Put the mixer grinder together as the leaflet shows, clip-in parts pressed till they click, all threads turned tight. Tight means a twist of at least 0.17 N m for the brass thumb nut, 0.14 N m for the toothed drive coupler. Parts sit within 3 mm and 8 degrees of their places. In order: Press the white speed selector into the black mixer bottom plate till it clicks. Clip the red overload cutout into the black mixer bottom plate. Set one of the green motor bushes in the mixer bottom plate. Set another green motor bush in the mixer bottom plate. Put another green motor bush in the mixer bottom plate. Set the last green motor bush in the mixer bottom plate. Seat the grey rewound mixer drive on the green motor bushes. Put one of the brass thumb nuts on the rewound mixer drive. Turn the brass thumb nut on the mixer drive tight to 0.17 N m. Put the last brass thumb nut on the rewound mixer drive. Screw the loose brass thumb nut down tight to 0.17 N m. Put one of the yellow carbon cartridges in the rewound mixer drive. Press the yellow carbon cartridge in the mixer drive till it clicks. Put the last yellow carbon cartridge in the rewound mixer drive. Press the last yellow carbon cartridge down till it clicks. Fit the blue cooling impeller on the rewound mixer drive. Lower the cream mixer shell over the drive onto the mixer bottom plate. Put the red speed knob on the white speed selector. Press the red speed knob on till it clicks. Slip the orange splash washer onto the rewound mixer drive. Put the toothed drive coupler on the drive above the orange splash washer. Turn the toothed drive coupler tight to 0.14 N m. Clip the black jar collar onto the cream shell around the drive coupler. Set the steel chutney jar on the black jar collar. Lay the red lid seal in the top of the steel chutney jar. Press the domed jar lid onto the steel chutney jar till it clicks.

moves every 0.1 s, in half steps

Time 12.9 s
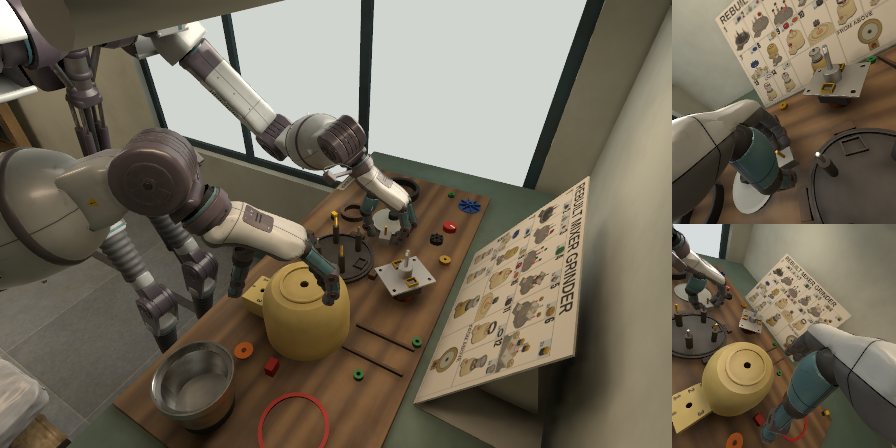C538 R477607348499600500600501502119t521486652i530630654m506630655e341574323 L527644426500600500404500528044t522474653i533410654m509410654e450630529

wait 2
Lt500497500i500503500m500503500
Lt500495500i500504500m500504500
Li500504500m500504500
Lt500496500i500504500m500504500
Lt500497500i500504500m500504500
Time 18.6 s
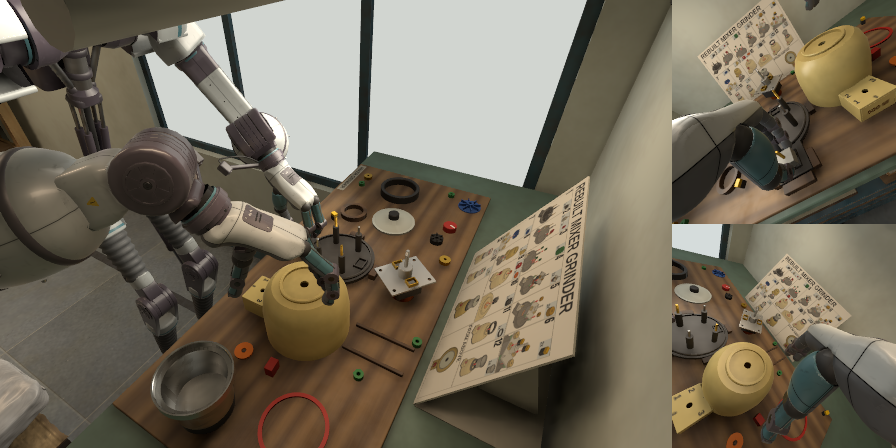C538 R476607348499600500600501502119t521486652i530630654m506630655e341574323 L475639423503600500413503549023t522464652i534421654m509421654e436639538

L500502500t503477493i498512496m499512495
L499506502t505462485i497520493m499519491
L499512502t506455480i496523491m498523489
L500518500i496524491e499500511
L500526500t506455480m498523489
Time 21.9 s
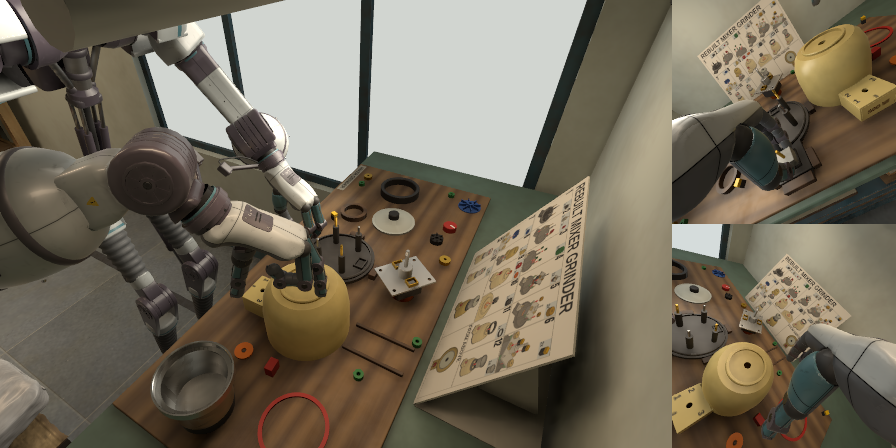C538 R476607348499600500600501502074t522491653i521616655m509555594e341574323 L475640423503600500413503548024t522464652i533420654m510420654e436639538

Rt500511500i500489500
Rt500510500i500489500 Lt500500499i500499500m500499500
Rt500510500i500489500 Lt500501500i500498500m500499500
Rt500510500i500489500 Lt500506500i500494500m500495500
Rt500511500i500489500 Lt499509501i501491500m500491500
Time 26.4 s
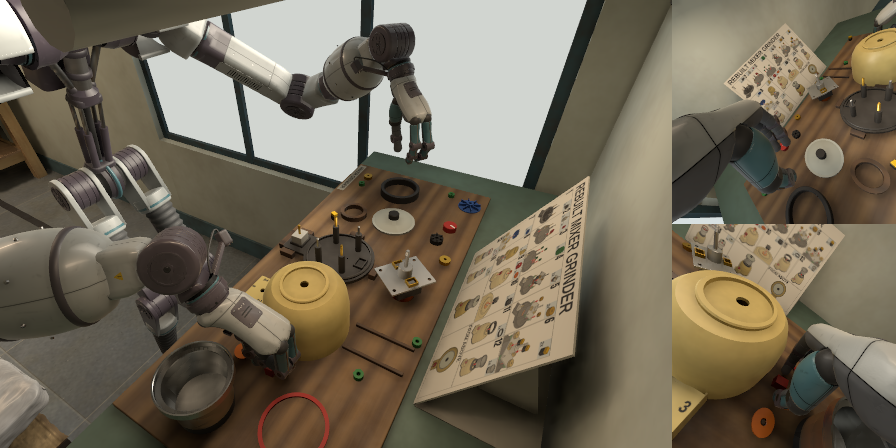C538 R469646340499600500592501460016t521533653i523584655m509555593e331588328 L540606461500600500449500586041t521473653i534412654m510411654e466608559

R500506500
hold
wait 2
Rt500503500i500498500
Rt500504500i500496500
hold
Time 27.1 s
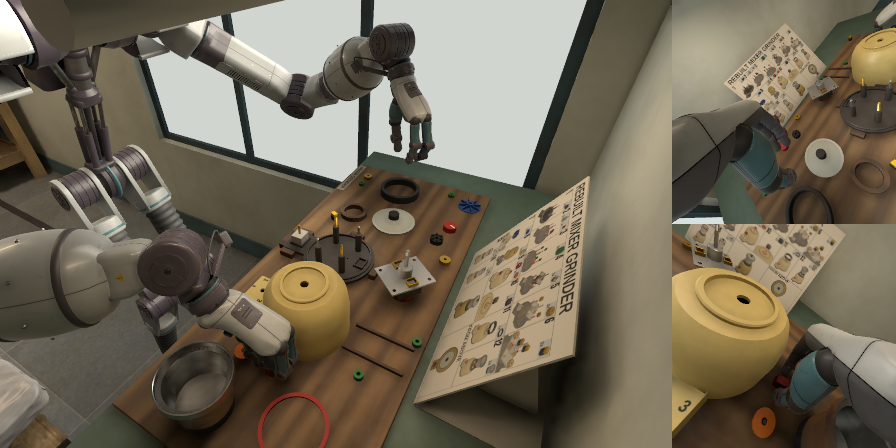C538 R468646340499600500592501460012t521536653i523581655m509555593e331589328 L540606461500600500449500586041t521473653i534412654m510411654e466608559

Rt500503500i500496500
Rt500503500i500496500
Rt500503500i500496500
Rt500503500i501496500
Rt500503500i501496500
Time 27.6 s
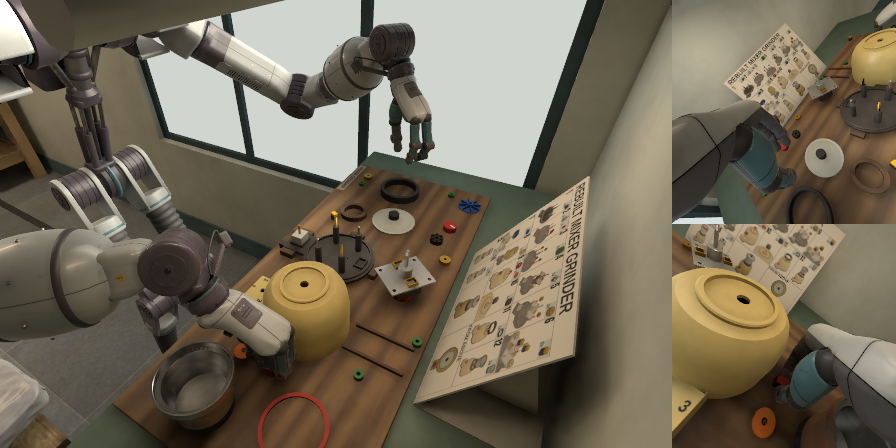C538 R468646340499600500592501460005t521540653i524575655m509555593e331589328 L540606461500600500449500586041t521473653i534412654m510411654e466608559

Rt500503500i501496500
Rt500499500i499500500
Rt500503499i500496499m500500499
Rt501508498i501492497m500499496
Rt501511497i502489496
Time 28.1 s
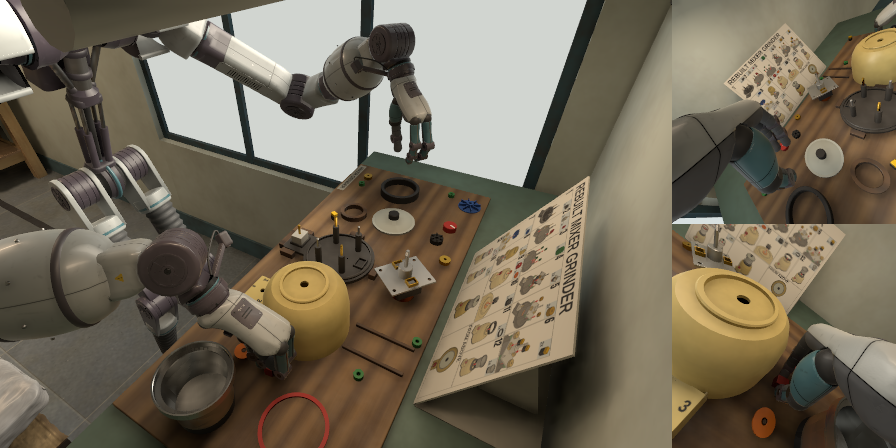C538 R468646340499600500592501460002t521541653i524573654m509554590e331589328 L540606461500600500449500586041t521473653i534412654m510411654e466608559

Rm500500496
R500490500t501511497m500500496
R500472500m500500496
R502448501m500500496e504476489
R502428501m500500496e506468485
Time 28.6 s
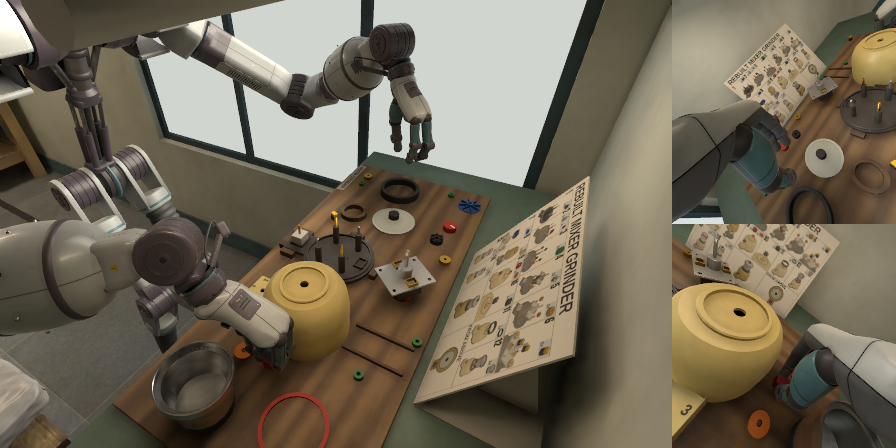C538 R469640340499600500592501460002t521541653i524573654m509554584e331587327 L540606461500600500449500586041t521473653i534412654m510411654e466608559

R502410501e509464484
R503392504m500500496e512462486
R512392516e526466490
R528402541
R546430569499502502500m500502499
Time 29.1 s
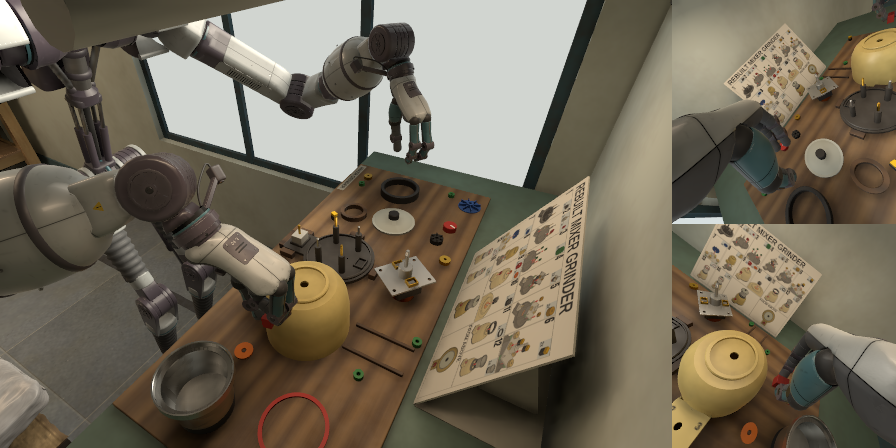C538 R472615345499600500591501460002t521541653i524573654m509554579e337579324 L540606461500600500449500586041t521473653i534412654m510411654e466607559

R560456589499504502500
R566482599
R568496600500504500500e600518535
R567500602500504500500e599514539
R565500601500506500500e601514545
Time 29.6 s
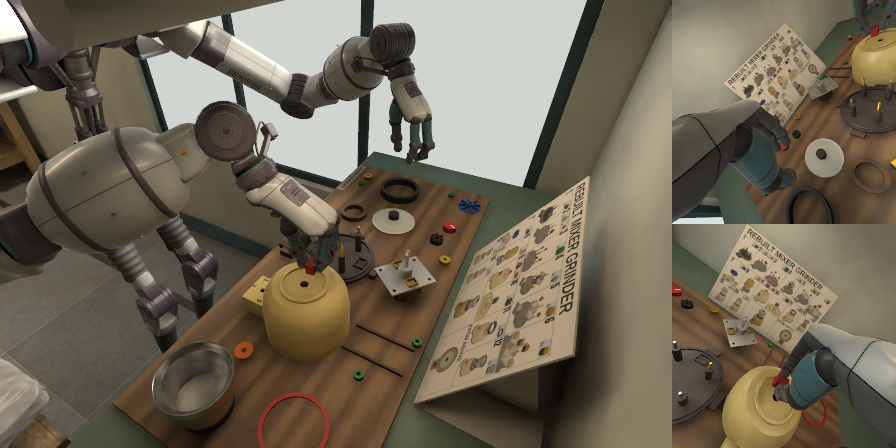C538 R488611370499600500590501456003t521542653i524573654m509556579e361582332 L540606461500600500449500586041t521473653i534412654m510411654e466607559

R567502602e600516551
R567504602500504500500e598514555
R566512599498504499500e591514558
R562532594498504499500e580520561
R553556585500504500500e564530561
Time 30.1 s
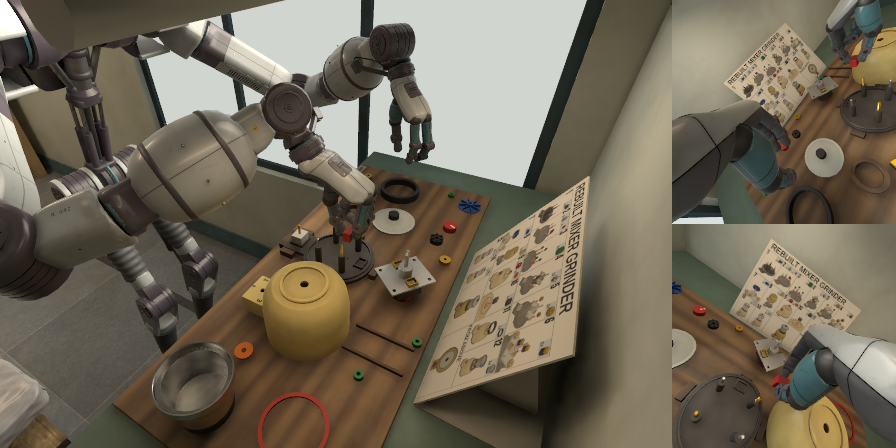C538 R504615394498600500588502453003t521542653i524573654m509556579e384586346 L540606461500600500449500586041t521473653i534412654m510411654e466607559

R545576571e545536555
R532588550500502500500e524540543
R517590528499502497500e504540530
R506576510e491532516
R501558503
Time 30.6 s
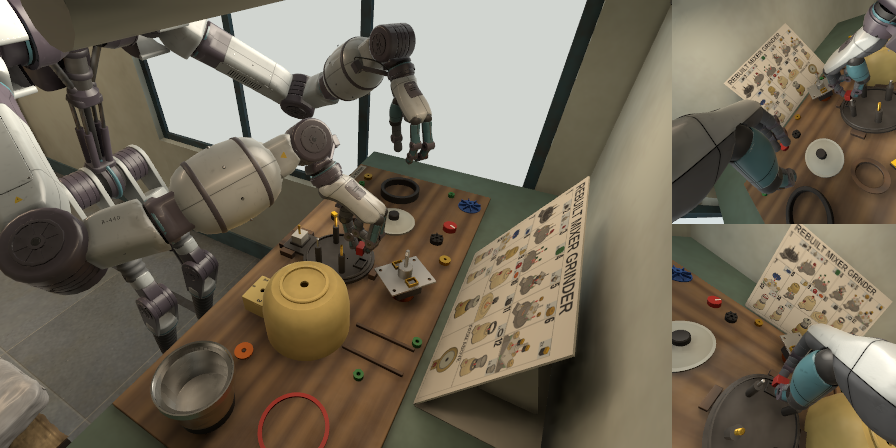C538 R510635404498600500587501451003t521542653i524573654m509556579e390595356 L540606461500600500449500586041t521473653i534412654m510411654e466608559

R498536499
R498520499
hold
hold
Rt503511497
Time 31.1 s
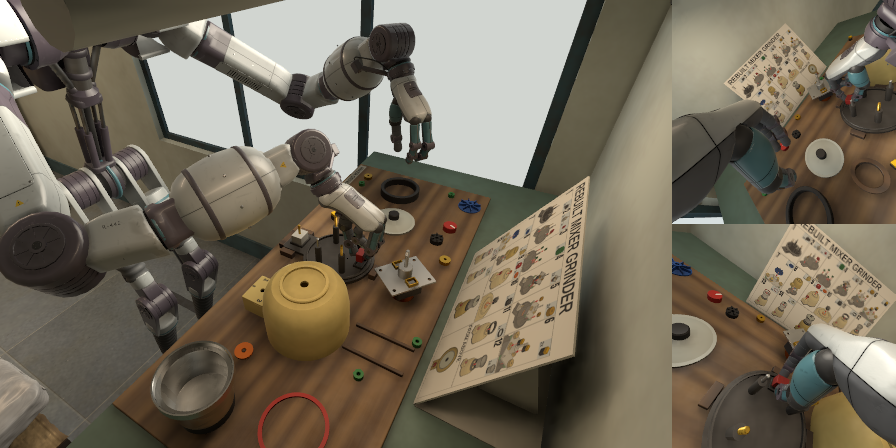C538 R510639404499600500587501451003t521542653i524573654m509556579e389597356 L540606461500600500449500586041t521473653i534412654m510411654e466607559

hold
hold
R503500499498508512500
R505502498496516523500
R509502500497514530500
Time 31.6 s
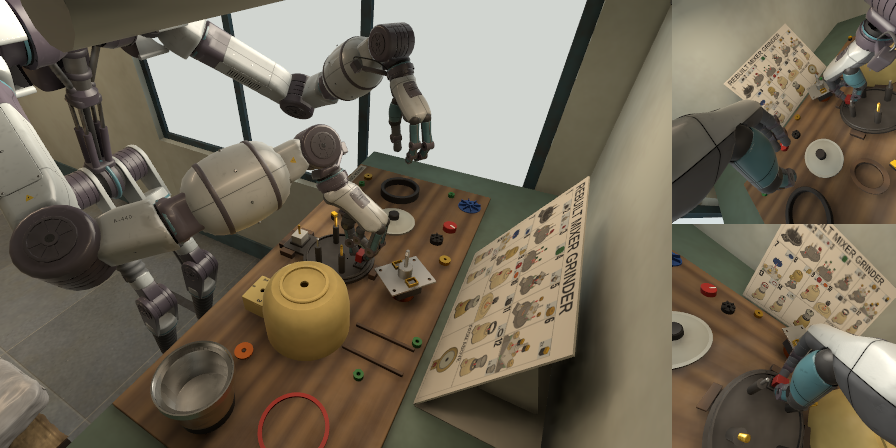C538 R510639403489599499583509446003t522542653i524573654m509556579e393596359 L540606461500600500449500586041t521473653i534412654m510411654e466607559

R509508500498506529500
R507508499497500517500
R503510499
R502506501
R505502503
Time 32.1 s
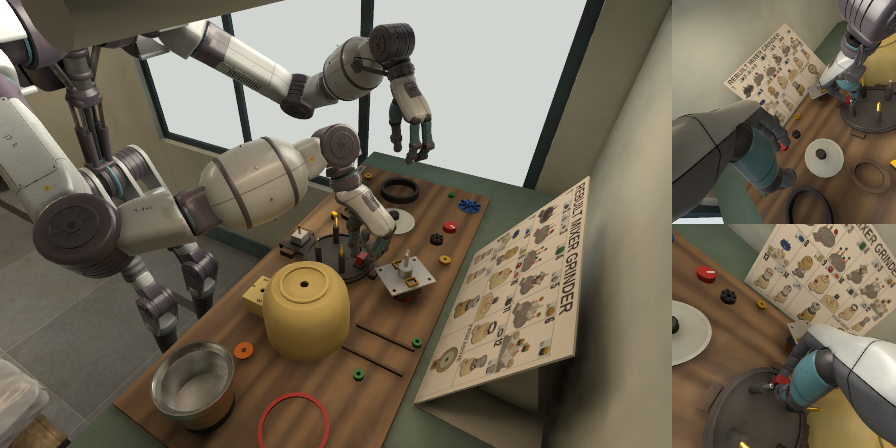C538 R511641403479598498582516445003t522542653i524573654m509556579e399594363 L540606461500600500449500586041t521473653i534412654m510411654e466608559

R501502503501500487500
R493504501502500476500
R488506498502500471500
R488502498503500474500
R491502500
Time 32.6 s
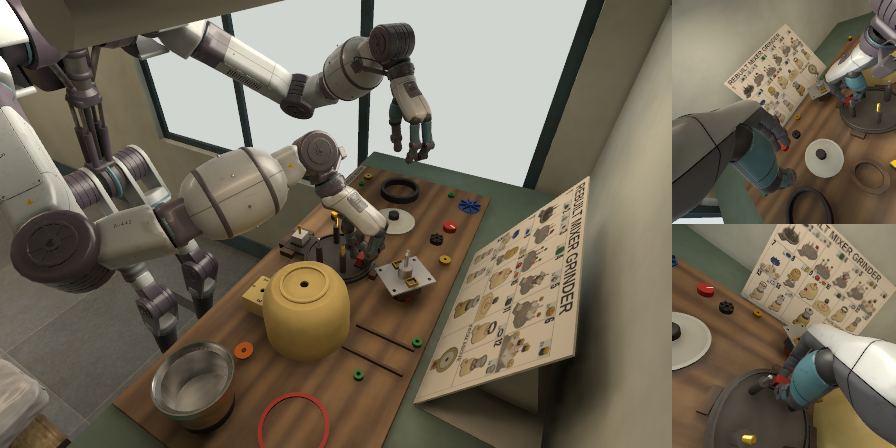C538 R510641403497600499583502445002t522542653i524573654m509556579e391598359 L540606461500600500449500586041t521473653i534412654m510411654e466608559

Re489500491
hold
R500502500500500500500
hold
Rt503522492i503479492m500499501
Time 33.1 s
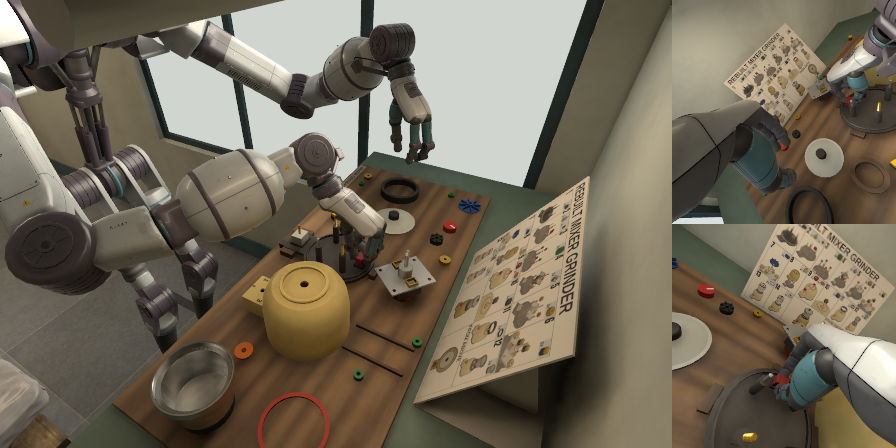C538 R510642403498600500584502445002t522542653i524573654m509556579e390599358 L540606461500600500449500586041t521473653i534412654m510411654e466607559

R500502500t505537484i507464483m500499502
R501506503t507545477i510457476m500499501
R498512503i509457476
R496518503t507545476i509457475m500501499
R496526503
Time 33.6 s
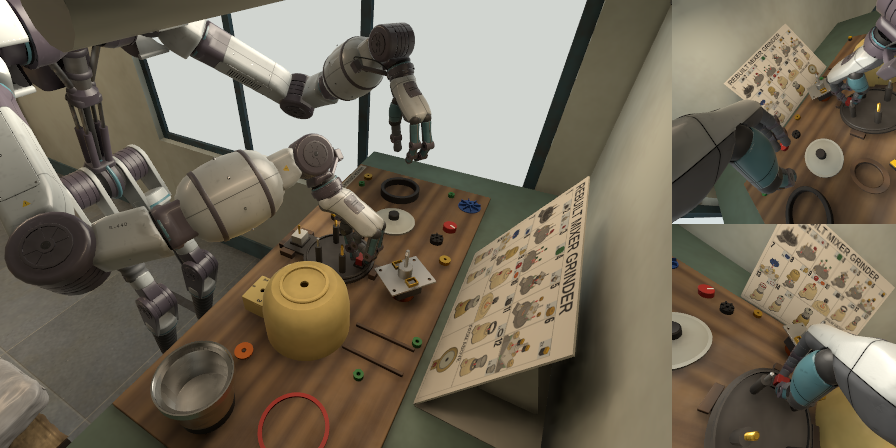C538 R510642404499600499583501445000t521544652i524573654m509556580e390599359 L540606461500600500449500586041t521473653i534412654m510411654e466607559

R496532503
R495538504
R494538503
R494538503
Rt507542478i509454474m500500499
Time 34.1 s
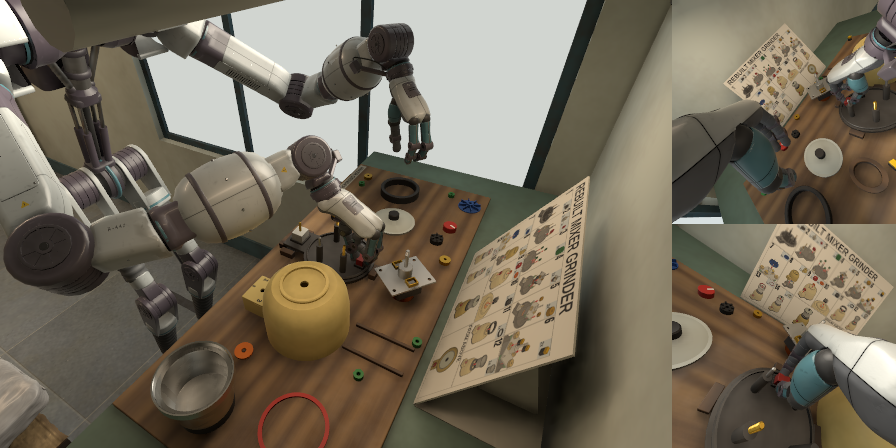C538 R510643404500600499583500445000t521546651i524574654m509556579e389600359 L540606461500600500449500586041t521473653i534412654m510411654e466608559

hold
hold
R496528503
R499520502
R502512501
R503504499
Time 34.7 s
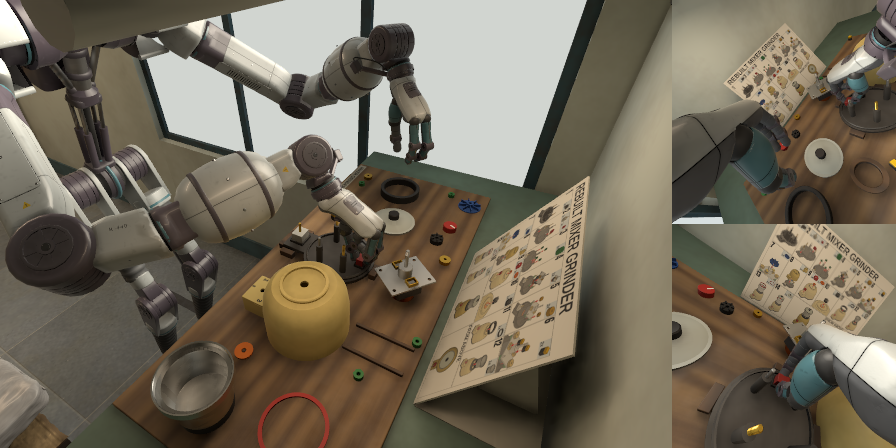C538 R510643404499600500583501445000t521545651i524574654m509556579e389600359 L540606461500600500449500586041t521473653i534412654m510411654e466608559

hold
R502504501
hold
hold
hold
Rt503523491i504475490
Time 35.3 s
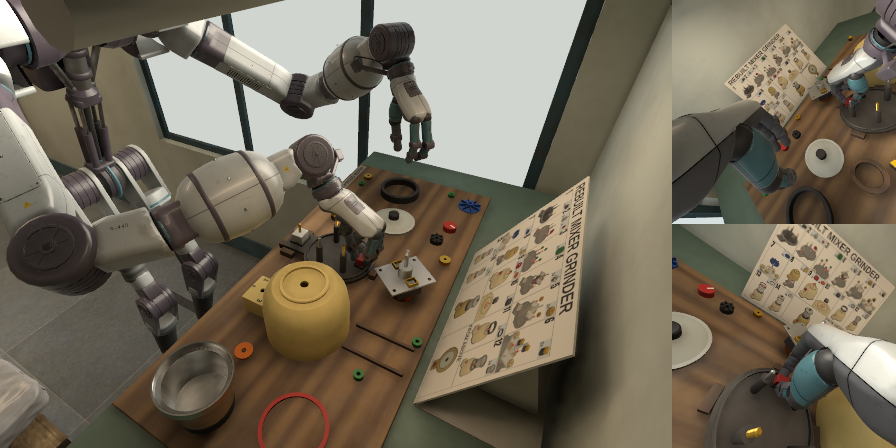C538 R510643404498600499583501445000t521545652i525573654m509556579e390600359 L540605461500600500449500586041t521473653i534412654m510411654e466607559

Rt500501500i500499500
Rt500500499i500501500
Rt500501499i500502500
Rt500501499i500502500
Rt500501500i499503501
Rt500497500i499508501m500500501
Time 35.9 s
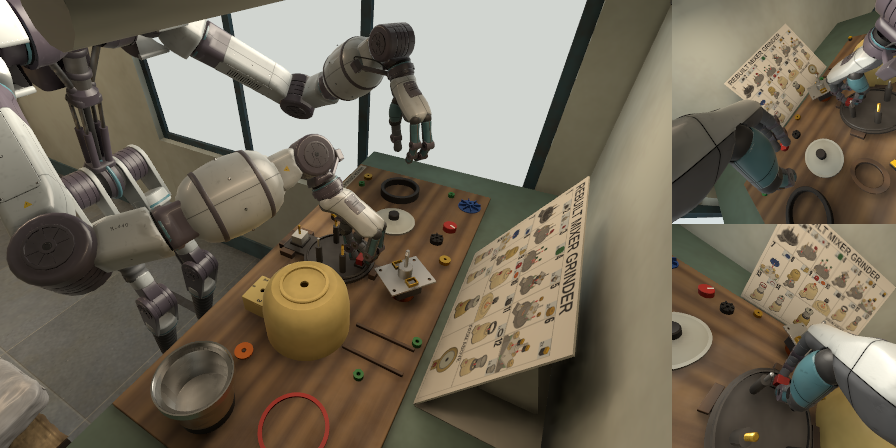C538 R510642404498600500584501445003t521541652i525573653m509556579e390600359 L540606461500600500449500586041t521473653i534412654m510411654e466607559

Rt500493500i498511501m500500502
Rt501493501i498513502m500498508
Rt501496501i498514502m500498510
R502496497i497515503m500500506e503492495
R504480497i497516503m499501505e507486492
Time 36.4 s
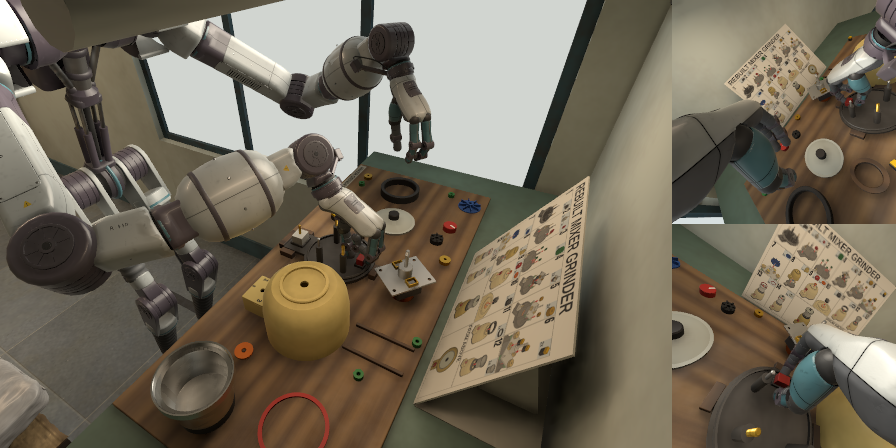C538 R510642404498600500584502445012t521534653i524578653m509554588e390599359 L540605461500600500449500586041t521473653i534412654m510411654e466607559

R505466496i497516502m500499504e508482493
R503460499i500498500m500499504e509484496
R500466500i501491499m500500502e506486497
Ri501490499
hold
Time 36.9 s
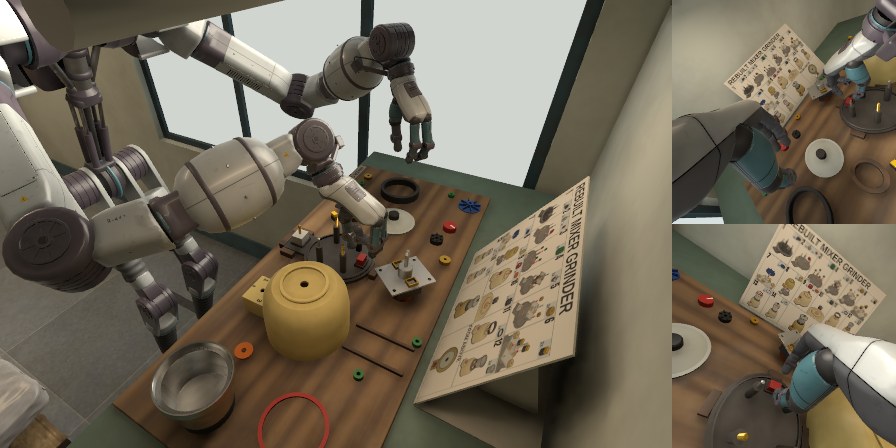C538 R510635404498600500584501445014t521534653i523584655m509554592e391596357 L540606461500600500449500586041t521473653i534412654m510411654e466607559

Rm500500501
Ri500499500
hold
hold
Rt500499501i500502501
Rt500489502i499514502
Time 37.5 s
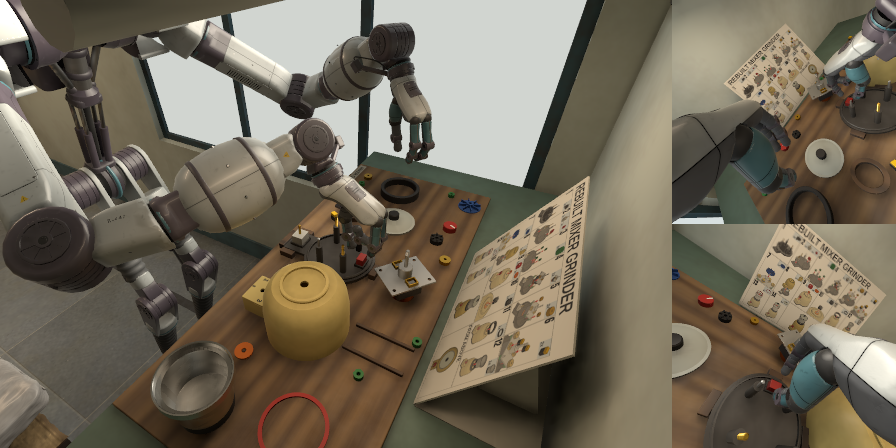C538 R510635404498600500584502445015t521534654i523584655m509554593e391596357 L540606461500600500449500586041t521473653i534412654m510411654e466607559

Rt499472503i498530502
Rt500460500i499540498
Rt501463496i500532495
hold
Ri500511497
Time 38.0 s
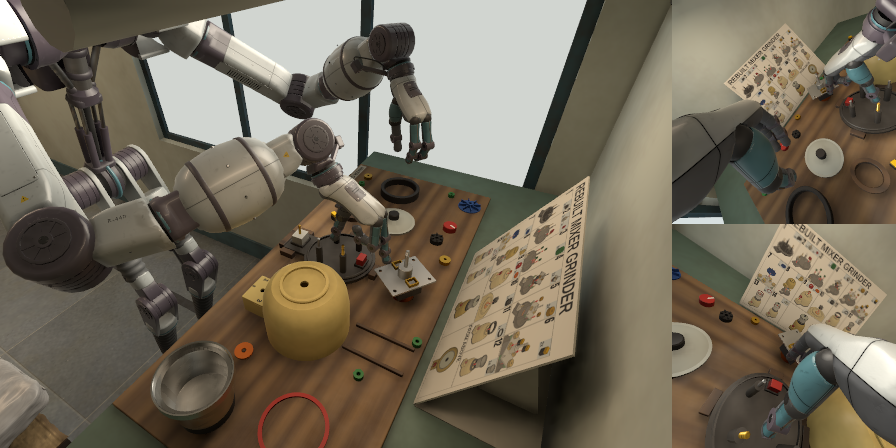C538 R510635404498600500584502445080t522488652i522621655m509554593e391596358 L540606461500600500449500586041t521473653i534412654m510411654e466607559

Ri500511496
Ri499512496
Ri499512496
R502494497t500508502i499497500
R502474497t499512501i499489501
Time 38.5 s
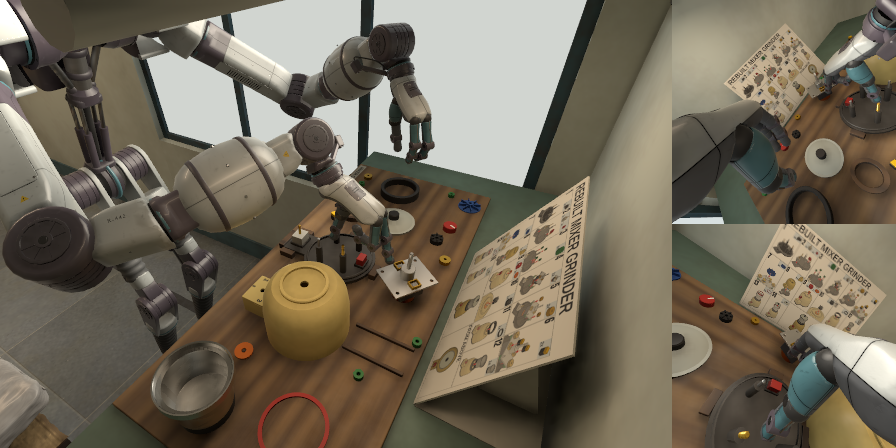C538 R510634404498600500584502445079t522490653i522624655m509554593e391596357 L540606461500600500449500586041t521473653i534412654m510411654e466607559

R502450497t499514501
R501426498t500512500i500492499
R500412491t500511500i500493499e516460484
R499406469500494500500t500511500i500491500e505450471
R498414442500490500500t500510497i500490499
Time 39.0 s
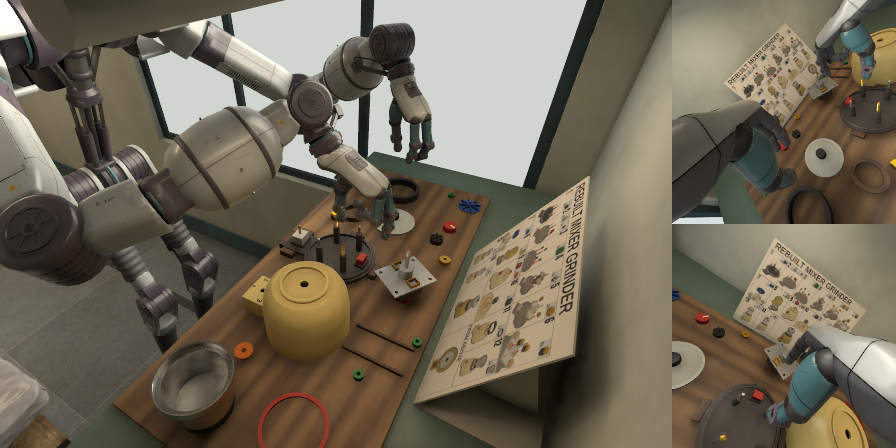C538 R510615400498600499585501447052t521509653i521609654m509554593e394588354 L540606461500600500449500586041t521473653i534412654m510411654e466608559

R495434415500486500500t501510491i500489493
R493462398502484501500t502511483i501489487
R493484386502482501500t502509483i503491483
R495494385501480498500t502507489i503492488e443480450
R494500384501480498500t501507496i502491494e443480454
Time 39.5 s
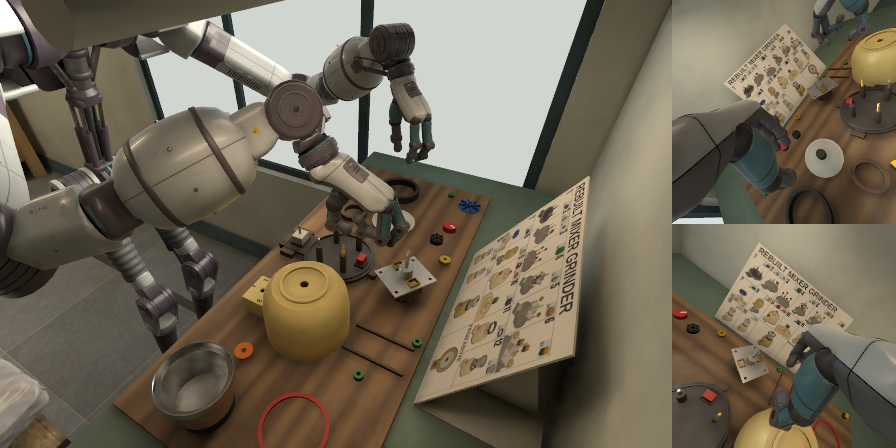C538 R509607374498600499592501461027t524525634i525591636m509554593e383581342 L540606461500600500449500586041t521473653i534412654m510411654e466608559

R494502384501480498500t500506499i501490499e446482461
R494508384501480498500t500507500i501495500e451486468
R493522389501480498500t499499501i500499500e456494473
R494544396501482498500t501506498i502490497m500500498e461504480
R496562408501484498500t500498500i500498500m499500500
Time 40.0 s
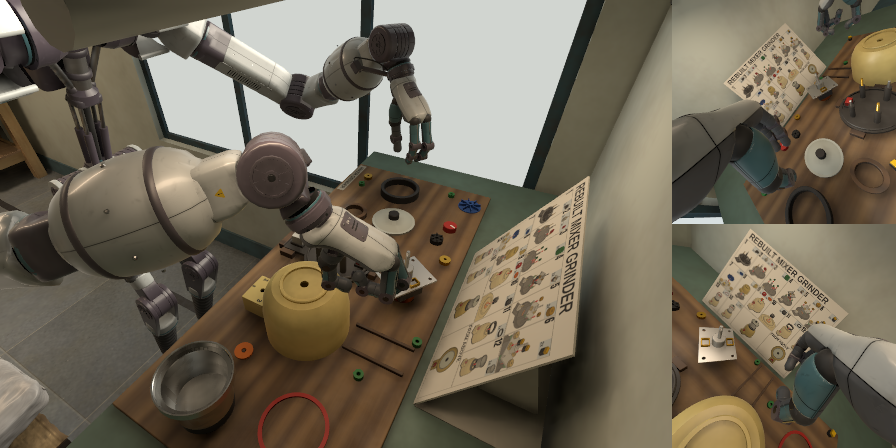C538 R508613346499600500597501477014t524532633i526579634m509554592e372578335 L540606461500600500449500586041t521473653i534412654m510411654e466608559

R495580426500486500500t500502499m499500500
R494590449500488500500t500501500m500500501
R498590471
R500576488499496497500t500501500
R501558498
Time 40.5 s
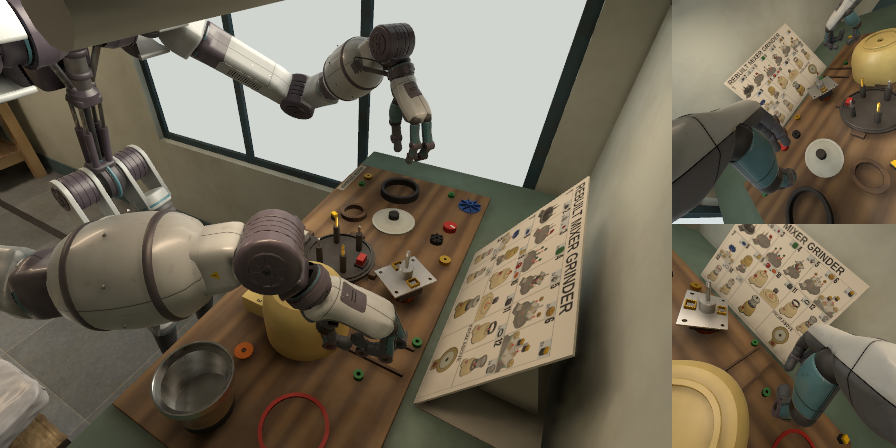C538 R507634337499600500599501485014t524534633i526582635m508554593e368585336 L540606461500600500449500586041t521473653i534412654m510411654e466608559

R499542502
R500522500
hold
hold
R499500502
hold
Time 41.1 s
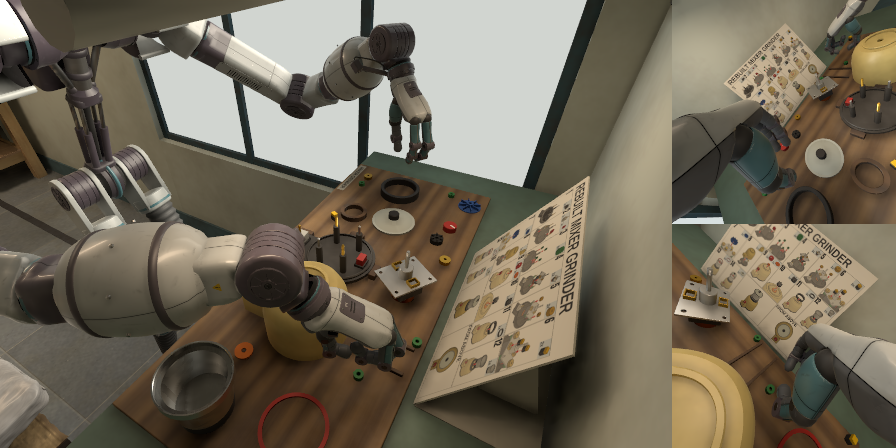C538 R507638337499600500599501485014t524534633i526582635m508554593e367587337 L540606461500600500449500586041t521473653i534412654m510411654e466608559

hold
R498532499e499506502
R497564501e498518508
R496578503
R499562502
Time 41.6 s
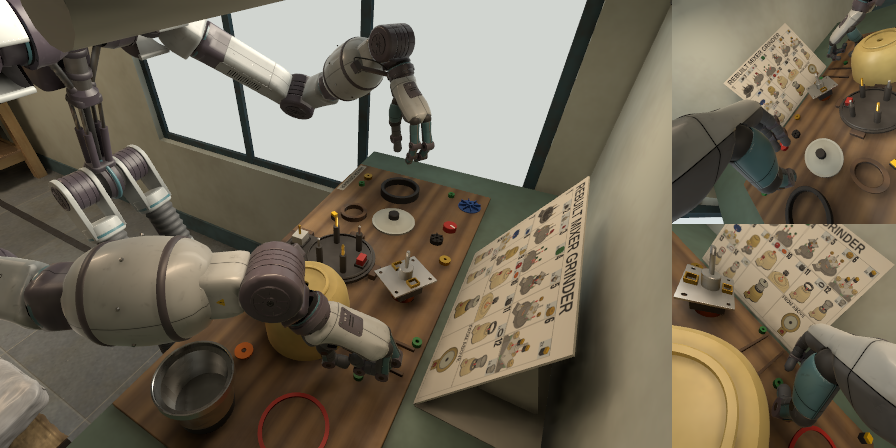C538 R506648337499600500599501485014t524534633i526582635m508554593e367590338 L540606461500600500449500586041t521473653i534412654m510411654e466608559

R501542498
R498532499
hold
R497508501
Ri500501501
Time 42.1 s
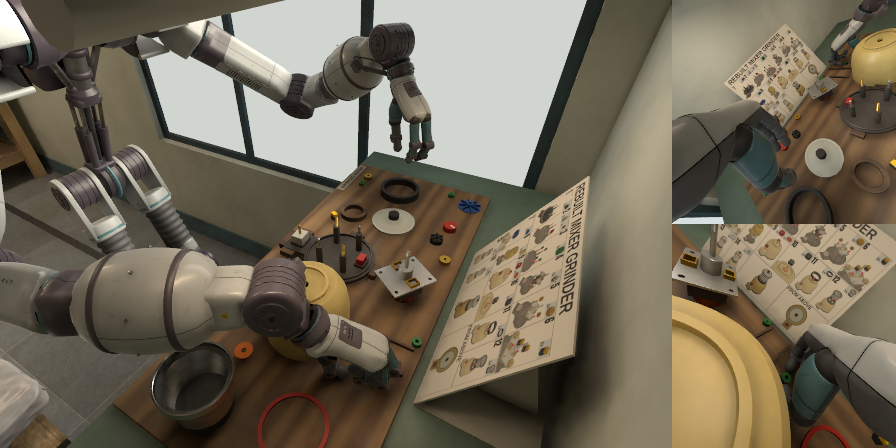C538 R507653337500600500599500485014t524534633i526582634m508554593e367593340 L540606461500600500449500586041t521473653i534412654m510411654e466608559

R500508500501500503500
hold
hold
Ri499502502
Ri499503502
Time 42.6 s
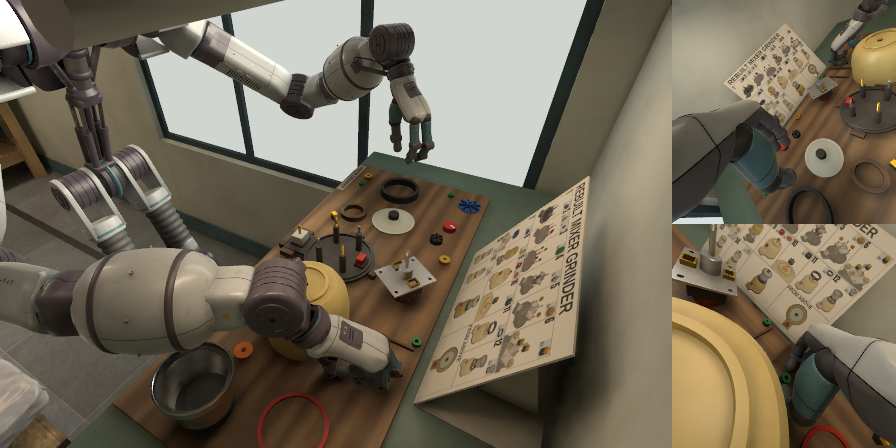C538 R507653337499600501599501484014t524534633i526581634m508554593e367593340 L540606461500600500449500586041t521473653i534412654m510411654e466608559

hold
Ri499503503
R498504499
R498502499i499504503
hold
